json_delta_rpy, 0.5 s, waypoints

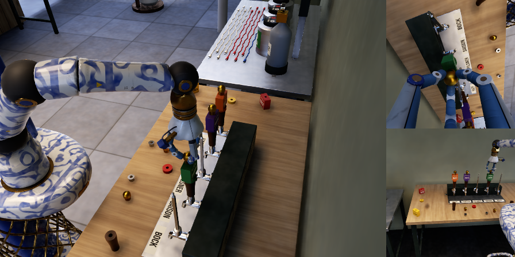R 575 115 309, 0 1 -100, -68 73 1, 23, tips 0 -18 146, 17 10 146, -17 10 146. Base. Camera 816 -451 941, -27 70 -66, 94 33 -4

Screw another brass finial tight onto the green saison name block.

{"arm": {"position": {"x": 3.5, "y": 0.6, "z": 0.3}, "rotation": {"roll": 0.1, "pitch": 0.1, "yaw": 0.1}, "grip": 0.05, "thumb": {"thumb_x": -1.0, "thumb_y": 7.4, "thumb_z": -3.0}, "index": {"index_x": -10.7, "index_y": -3.4, "index_z": -4.2}, "middle": {"middle_x": 8.8, "middle_y": -8.0, "middle_z": -4.9}}, "base": {"forward": -0.1, "left": -0.1, "turn_left": 0.0}}
